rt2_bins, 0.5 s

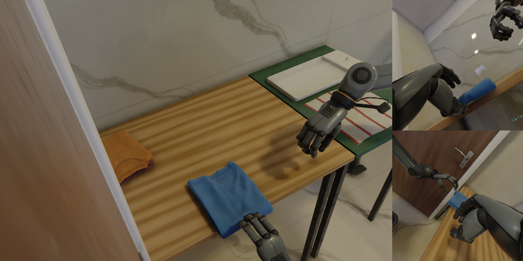R 481 -27 116, 0 15 -99, -3 99 15, 23, tips 17 27 124, 25 66 125, 6 66 125, -14 67 121. L 410 237 33, 92 -1 -39, -39 -1 -92, 51, tips 16 -13 124, 27 -81 125, 6 -81 125, -16 -81 121. Base. Camera 74 512 766, 69 -30 -66, -48 -87 -10

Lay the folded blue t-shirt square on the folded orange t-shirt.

0 128 128 128 128 128 128 195 128 128 128 128 128 128 128 128 128 128 128 128 132 128 116 128 128 128 119 128 128 128 128 128 128 128 128 128 128 128 128 128 128 128
